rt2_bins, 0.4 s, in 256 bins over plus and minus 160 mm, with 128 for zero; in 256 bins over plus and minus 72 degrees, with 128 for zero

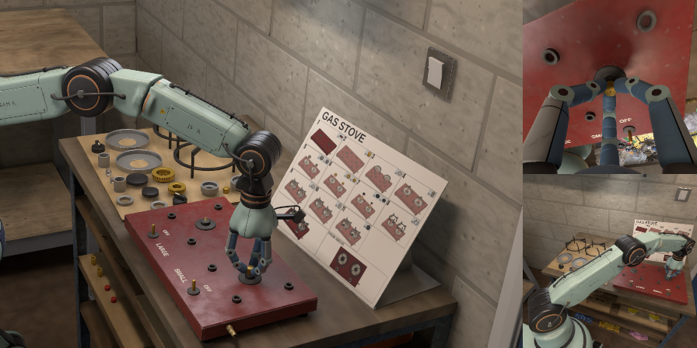R 479 -473 79, 0 0 -100, -73 -68 0, 10, tips 0 -13 146, 12 7 146, -12 6 147. Base. Camera -149 -1677 988, 42 79 -46, 90 -44 7

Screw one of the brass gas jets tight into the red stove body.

0 128 128 128 128 128 48 255 128 128 128 129 128 128 128 128 128 128 128 128
